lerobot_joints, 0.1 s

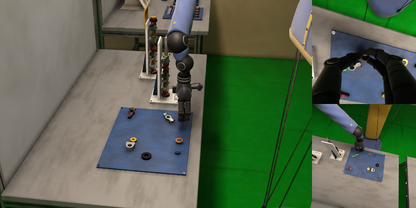R joints 77 41 -123 109 -53 -23 60, 564 -231 48, 0 0 -100, -8 100 0, 14, tips 0 -19 176, 15 17 178, -15 18 178. Torso joints 900. Base. Camera 666 1321 1022, 1 -86 -51, -100 -1 0
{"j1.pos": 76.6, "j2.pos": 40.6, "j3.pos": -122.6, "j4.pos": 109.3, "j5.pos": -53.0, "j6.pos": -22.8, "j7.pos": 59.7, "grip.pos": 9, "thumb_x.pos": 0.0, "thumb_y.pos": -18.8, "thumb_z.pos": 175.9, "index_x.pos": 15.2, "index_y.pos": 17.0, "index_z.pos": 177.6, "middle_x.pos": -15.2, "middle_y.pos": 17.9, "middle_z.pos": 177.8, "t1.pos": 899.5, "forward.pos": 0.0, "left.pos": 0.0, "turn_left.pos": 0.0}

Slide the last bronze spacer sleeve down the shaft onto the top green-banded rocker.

{"j1.pos": 79.6, "j2.pos": 42.0, "j3.pos": -122.6, "j4.pos": 112.1, "j5.pos": -55.1, "j6.pos": -21.6, "j7.pos": 61.2, "grip.pos": 0, "thumb_x.pos": 0.0, "thumb_y.pos": -13.0, "thumb_z.pos": 174.0, "index_x.pos": 15.2, "index_y.pos": 12.8, "index_z.pos": 176.7, "middle_x.pos": -15.2, "middle_y.pos": 13.0, "middle_z.pos": 176.3, "t1.pos": 900.3, "forward.pos": 0.0, "left.pos": 0.0, "turn_left.pos": 0.0}
